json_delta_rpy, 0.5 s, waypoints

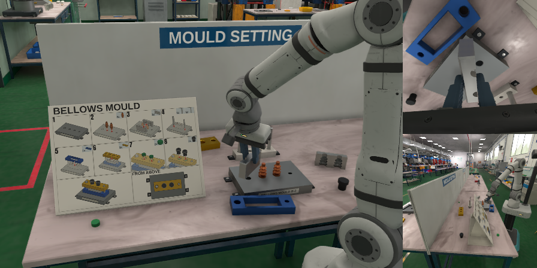R 329 -290 136, -11 -32 -94, 94 -34 1, 20. Base. Camera 279 595 622, 19 -88 -43, -97 -22 2

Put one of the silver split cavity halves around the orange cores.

{"arm": {"position": {"x": -52.3, "y": -42.7, "z": -8.2}, "rotation": {"roll": -0.2, "pitch": -0.2, "yaw": -33.7}, "grip": 0.08}, "base": {"forward": -0.2, "left": 0.0, "turn_left": 0.0}}
